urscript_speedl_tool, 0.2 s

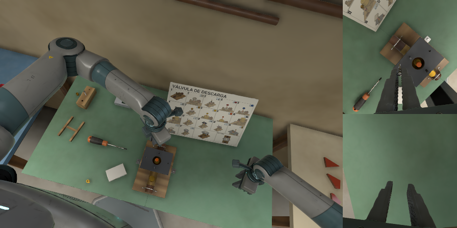R 378 889 133, 0 100 0, 48 0 88, 31. L 8 795 274, -1 100 0, 56 0 -83, 8. Base. Camera 1037, 9 89 45, 100 -10 0

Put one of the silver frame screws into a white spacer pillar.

speedl(in_tool([0.000, 0.000, 0.000, 0.00, 0.00, 0.00]), a=5) # right
rq_move(194) # right
speedl(in_tool([0.043, 0.212, -0.034, 0.00, 0.00, 0.00]), a=5) # left
rq_move(255) # left
set_base([0.000, 0.000, 0.00])
